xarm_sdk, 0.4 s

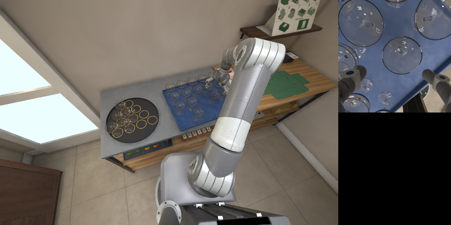R 653 -239 165, 0 1 -100, -59 -81 -1, 99, tips 0 -62 176, 30 122 159, 0 60 178, -30 122 159. Camera 10 152 858, 55 -3 -84, -5 -100 0
arm.set_servo_cartesian([652.7, -239.0, 165.3, -179.6, 0.3, -36.0])
arm.set_gripper_position(555)
arm.move_thumb(0.0, -62.5, 176.2)
arm.move_index(30.3, 122.3, 159.2)
arm.move_middle(0.0, 60.3, 178.2)
arm.move_ring(-30.3, 122.1, 159.4)

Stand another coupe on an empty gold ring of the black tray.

arm.set_servo_cartesian([655.1, -262.8, 152.5, -179.8, 0.0, -36.0])
arm.set_gripper_position(559)
arm.move_thumb(0.0, -62.9, 176.1)
arm.move_index(30.3, 125.5, 156.0)
arm.move_middle(0.0, 60.5, 178.2)
arm.move_ring(-30.3, 125.2, 156.4)
